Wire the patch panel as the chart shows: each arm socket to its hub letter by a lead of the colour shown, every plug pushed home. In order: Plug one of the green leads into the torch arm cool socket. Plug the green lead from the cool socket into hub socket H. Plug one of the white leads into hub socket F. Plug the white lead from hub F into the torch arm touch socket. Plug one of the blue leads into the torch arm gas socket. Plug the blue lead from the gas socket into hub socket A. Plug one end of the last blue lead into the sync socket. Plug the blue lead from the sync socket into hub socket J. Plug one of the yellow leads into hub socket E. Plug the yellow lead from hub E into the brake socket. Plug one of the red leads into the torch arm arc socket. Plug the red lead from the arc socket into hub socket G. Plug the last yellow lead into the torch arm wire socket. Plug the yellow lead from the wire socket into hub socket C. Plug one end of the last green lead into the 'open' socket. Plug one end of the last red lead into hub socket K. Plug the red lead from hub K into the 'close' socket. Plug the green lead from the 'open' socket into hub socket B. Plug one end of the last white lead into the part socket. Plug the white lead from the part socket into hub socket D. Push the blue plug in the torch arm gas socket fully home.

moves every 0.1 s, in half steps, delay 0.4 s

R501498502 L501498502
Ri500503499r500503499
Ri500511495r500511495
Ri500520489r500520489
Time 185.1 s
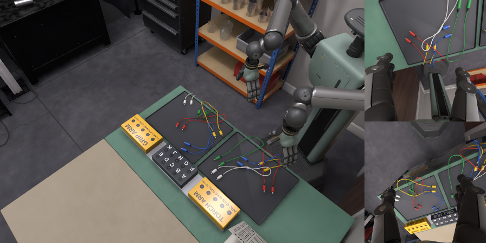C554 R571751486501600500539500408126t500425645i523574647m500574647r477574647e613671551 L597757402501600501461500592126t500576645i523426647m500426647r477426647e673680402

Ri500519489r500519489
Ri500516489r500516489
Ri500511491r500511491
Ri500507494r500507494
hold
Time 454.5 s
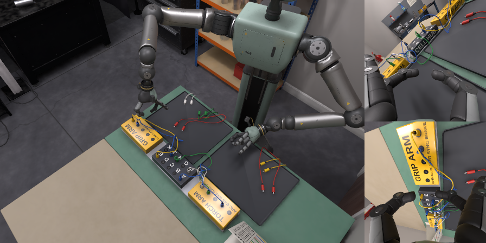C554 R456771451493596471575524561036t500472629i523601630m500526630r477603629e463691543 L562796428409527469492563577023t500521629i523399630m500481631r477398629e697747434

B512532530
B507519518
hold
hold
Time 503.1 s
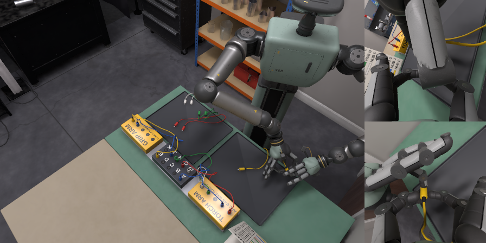C554 R615796395536570439407532482012t500482629i523602629m500511631r477602630e518713448 L614797392414549487531571563007t500514627i523415643m500490630r477422645e741730427

Rt500518489i500494505m500475480r500494505
Rt500518489i500494505m500473479r500492506
Ri500494505r500495504
Rt500518489i500493505r500497502 Lt500488493i500497498m500521486
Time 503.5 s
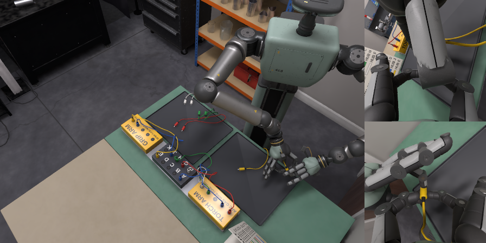C554 R615796395536570439407532482008t500483628i523600631m500509630r477601631e518713448 L614796392414549487531571563007t500514627i523415643m500490629r477422645e741730427

Ri500494504 Lt500496498i500499499m500508496
Lt500501500i500499500m500501500
Ri500496502m500472477 Lm500500499
Ri500496502 Lt500501499i500498499m500500499
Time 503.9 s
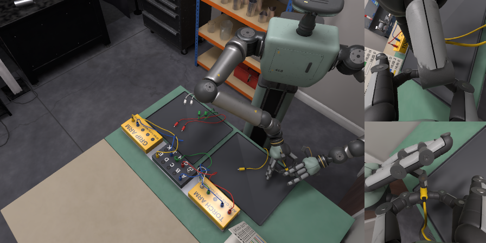C554 R615796395536570439407532482008t500484628i523593637m500510631r477589640e518713448 L614796392414549487531571563007t500514627i523415643m500490630r477422645e741730427

Ri500496502 Lm500500499
Ri500495502 Lt500503500i500498499m500497500r500497499
Lt500506501i500493495m500493500r500490495
Ri500495502 Lt500507502i500489493m500492500r500486492
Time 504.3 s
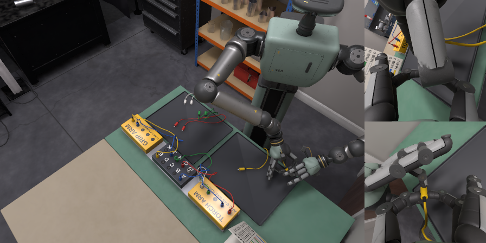C554 R615796395536570439407532482008t500484629i523587641m500510631r477586642e518713448 L614796392414549487531571563010t500516627i523416643m500488630r477422645e741730427

Lt500504501i500492494m500496500r500484489
Lt500501501i500489491r500486490
Lt500499501i500491493r500490492
Li500493494m500500501r500494495
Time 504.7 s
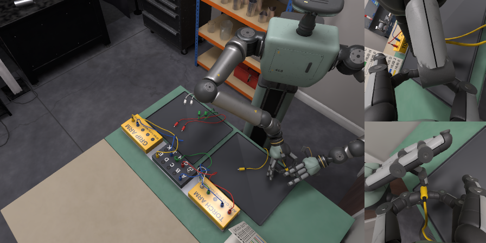C554 R615796395536570439407532482008t500484629i523580644m500510631r477586642e518713448 L614797392414549487531571563021t500520628i523410640m500482630r477413641e741730427

hold
L500496502r500496496
L508494502i500499499
R497498503 L520490503
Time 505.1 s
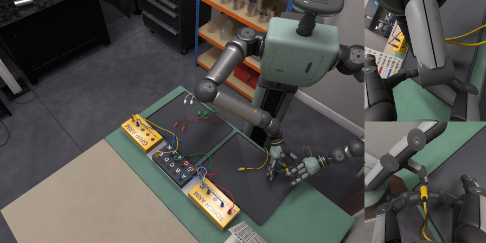C554 R615796395536570439407532482008t500484629i523579644m500510631r477586642e518713448 L614797392414549487531571563023t500521629i523400631m500480630r477400631e741730427

R493492513 L539484501r500497498
R487486520500502498500 L551478500
R470484507511514490500 L536484503
R449484488521526480500 L512492503
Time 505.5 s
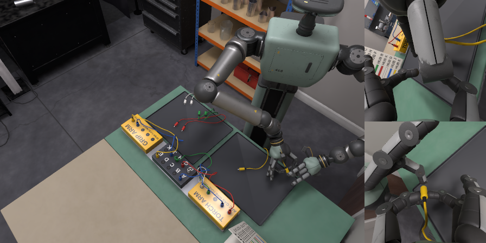C554 R615796395536570439407532482008t500484629i523579644m500510631r477586642e517713448 L617796392414549487531571563023t500521629i523398630m500480631r477400632e743728429

R428486475531538473500
R415486467538546468500 L492500500497502497500
R413482467538550468500 L478502507484510488500
R417482470538552472500e476480525 L460502513470522478500e465500459
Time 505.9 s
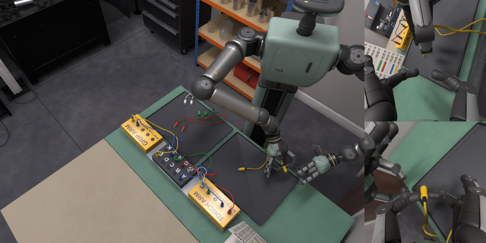C554 R609793396535572441409540494008t500484629i523579644m500510631r477586642e512711452 L625793392414549487531571563023t500521629i523398629m500480631r477398629e748725433

R417482470537554474500e481482518 L442504517458534471500
R416482465537556474500e484488515 L429508520451544466500
R415484467537556476500e492490508 L425508521451548464500
R415482467536558478500e495490503 L425508519453552464500
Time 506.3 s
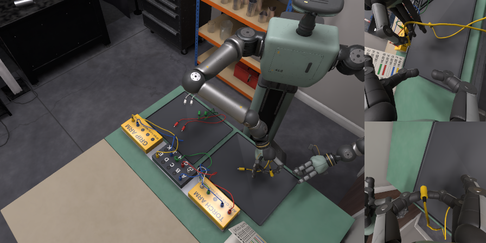C554 R590790389533580450427555540008t500484628i523579644m500510631r477586642e504708460 L620793392417555488542575551023t500521629i523398629m500480631r477398629e744725429

R417482468536558480500e501488496 L429508520457554467500
R417482468533558481500 L427506522457556467500
R417482468533560483500 L429508522460560468500
R415482467534562486500t500517489i500499501m500472475 L427508522463562466500
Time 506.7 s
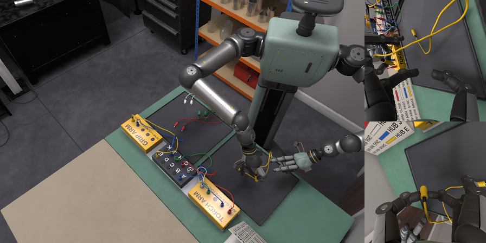C554 R571787381529587461464548580008t500484628i523579644m500510631r477586642e501706463 L604796396430571492571570502023t500521629i523398629m500480631r477398629e727724413

R420482466534562488500 L427508520467564467500e355458463
R420484466531562489500 L427508522470568470500e351450477
R423494469529560492500 L431508521474568471500
R430508473526554496500 L433506521478566472500
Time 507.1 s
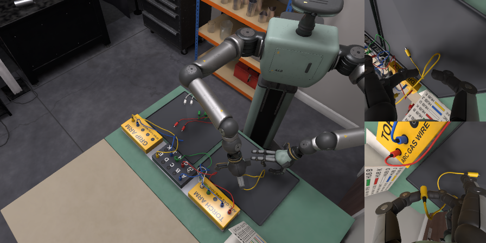C554 R553783373526592472510527596008t500484628i523579645m500510631r477587642e503703460 L589799400446584497574545450023t500521629i523398629m500480631r477398629e700719401

R453536483517538498500 L438506518483562477500
R475560492510522500500 L449506515488554481500
R489556495504512501500 L464502512491538486500
R494538499502506500500 L477500509494526492500
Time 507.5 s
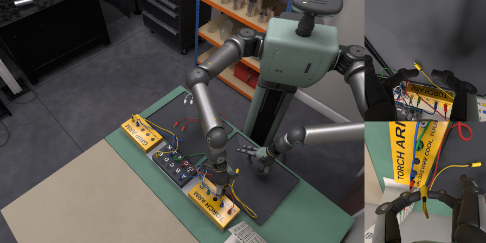C554 R535783366522596483553503584008t500484628i523578645m500510631r477587642e512702452 L573801405466594502543517411023t500521629i523398629m500480631r477398629e668709399

R500518502 L491500504
Rt500519488m500471477 L501498502500504498500
hold
hold
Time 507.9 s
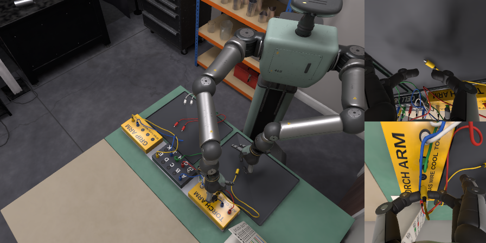C554 R530794364521597485563498578008t500484628i523578645m500510631r477587642e517708448 L564802407478597504514507401023t500521629i523398629m500480631r477398629e650705404

hold
hold
R505498503
L504498501
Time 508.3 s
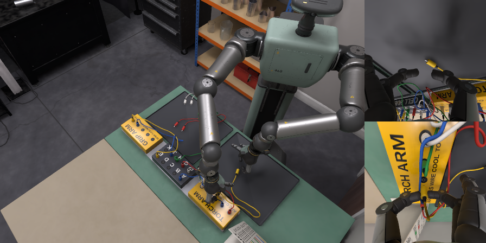C554 R530795364521597485563498578008t500485629i523578645m500510631r477587641e518708448 L564802407479598505512507401023t500521629i523398629m500480631r477398629e649704404

R505498503
hold
hold
R501504504500500502500
R499510506499500504500
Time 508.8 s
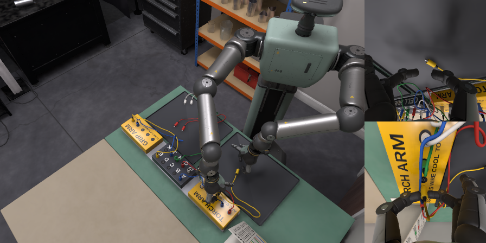C554 R531795364521597485563498578008t500485629i523578645m500510631r477587641e517709448 L564802407479598505512507401023t500521629i523398629m500480631r477398629e649705404

R499514504
R501512504
R503510503
R503508503
R503508503
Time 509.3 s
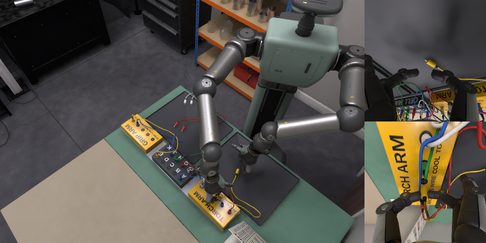C554 R530797364519597485563500578008t500485629i523578645m500510631r477587641e517709448 L564802407479598505512507401023t500521629i523398629m500480631r477398629e649705404

R501508504
R501506504
hold
L502500500
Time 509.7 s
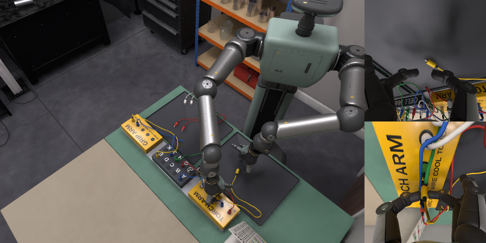C554 R531799364519597485563500578008t500485629i523578645m500510631r477587641e518710448 L564802407479598505512507401023t500521629i523398629m500480631r477398629e649705404

hold
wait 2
R501498504
R501492504
R500490502
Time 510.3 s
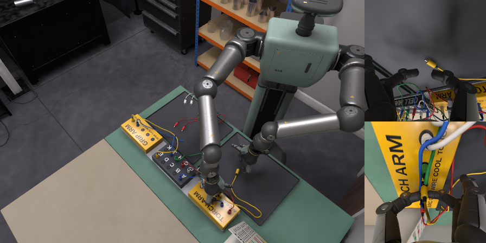C554 R531799364519597485563500578008t500485629i523578645m500510631r477587641e518711448 L564802407479598505512507401023t500521629i523398629m500480631r477398629e649705404

R501490504
R503496505
R503502503
R503506503
R501508502
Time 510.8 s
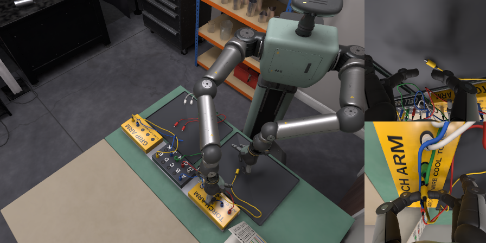C554 R530798364519597485563500578008t500485629i523578645m500510631r477587641e517710448 L564802407479598505512507401023t500521629i523398629m500480631r477398629e649705404

R501508502
R503508505
hold
hold
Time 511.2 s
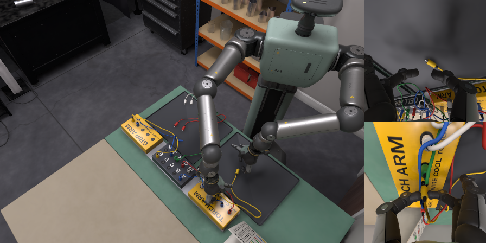C554 R530799364519597485563500578008t500485629i523578645m500510631r477587641e518711448 L564802407479598505512507401023t500521629i523398629m500480631r477398629e649705404

hold
R501512502506500499500
R501516502509500496500
R503520503507500496500
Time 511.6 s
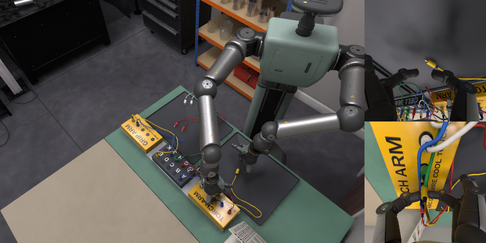C554 R530800365519597485563500578008t500485628i523578645m500510631r477587641e518711448 L564802407479598505512507401023t500521629i523398629m500480631r477398629e649705404

R503524503
R503524505
hold
R502508507
